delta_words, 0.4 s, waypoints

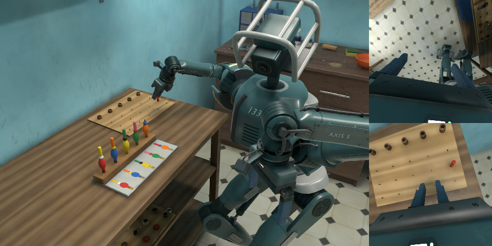R -146 729 1423, -41 87 28, 57 0 82, 26. L 175 540 536, 0 100 0, -33 0 94, 110. Base. Camera 822, -1 53 85, 100 2 0

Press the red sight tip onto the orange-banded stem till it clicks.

R right 9 down 27 away 87 cw 4 L right 0 B500500500
